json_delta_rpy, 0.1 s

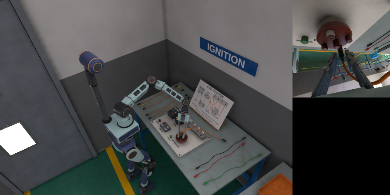R 336 -368 108, -61 -39 -69, 52 -85 2, 28. Base. Camera -427 -1193 1518, 39 66 -65, 79 -60 -14

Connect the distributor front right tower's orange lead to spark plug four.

{"arm": {"position": {"x": 7.3, "y": 8.4, "z": 3.9}, "rotation": {"roll": 0.6, "pitch": -0.8, "yaw": 2.0}}}
